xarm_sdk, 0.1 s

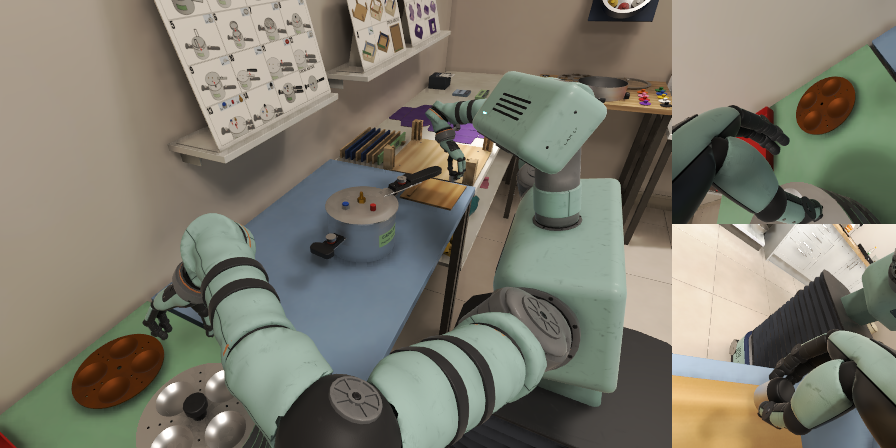R 371 -573 79, 0 1 -100, -78 63 1, 19, tips 13 23 104, 20 54 105, 5 56 105. L 542 383 218, 0 0 -100, -91 -41 0, 59, tips 12 -4 104, 18 -75 105, 3 -76 105. Base. Camera 113 611 685, 44 -70 -56, -87 -49 -5
right.set_servo_cartesian([370.8, -572.8, 79.3, 179.5, 0.3, -128.9])
right.set_gripper_position(205)
right.move_thumb(13.1, 23.3, 103.8)
right.move_index(20.2, 54.3, 104.7)
right.move_middle(5.0, 56.4, 104.7)
left.set_servo_cartesian([542.0, 382.7, 217.8, -179.9, 0.2, -65.5])
left.set_gripper_position(625)
left.move_thumb(12.5, -3.7, 104.1)
left.move_index(18.0, -75.5, 105.3)
left.move_middle(3.3, -75.6, 105.0)
base.move(0.0, 0.0, 0.0)

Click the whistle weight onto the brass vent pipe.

right.set_servo_cartesian([402.8, -557.7, 103.5, 179.6, 0.3, -129.0])
right.set_gripper_position(48)
right.move_thumb(13.1, 37.3, 99.8)
right.move_index(19.0, 47.3, 102.7)
right.move_middle(4.9, 49.2, 102.0)
left.set_servo_cartesian([542.2, 383.1, 217.5, -180.0, 0.1, -65.5])
left.set_gripper_position(626)
left.move_thumb(12.4, -3.4, 104.1)
left.move_index(17.9, -75.6, 105.3)
left.move_middle(3.3, -75.8, 105.0)
base.move(-0.1, 0.0, 0.0)
